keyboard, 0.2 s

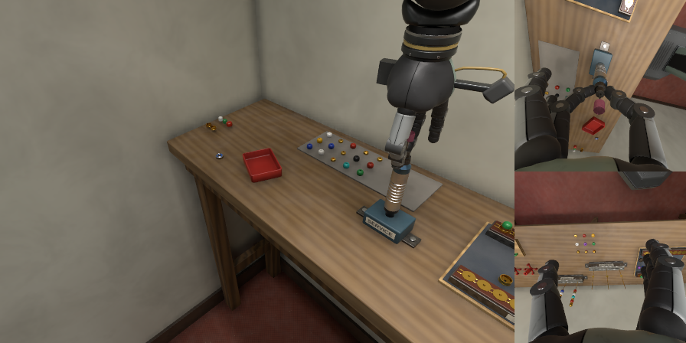R 421 186 -82, 0 100 0, -67 0 74, 126, tips 0 -75 145, 23 74 147, 0 74 147, -23 74 147. L 195 285 391, 0 100 0, -63 0 -78, 10, tips 0 14 145, 23 -77 145, 0 -13 147, -23 -77 145. Base. Camera 442, -5 61 79, 100 7 0

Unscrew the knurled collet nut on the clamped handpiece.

L> e6 x1 thumb 0 7 2 middle 0 -13 5
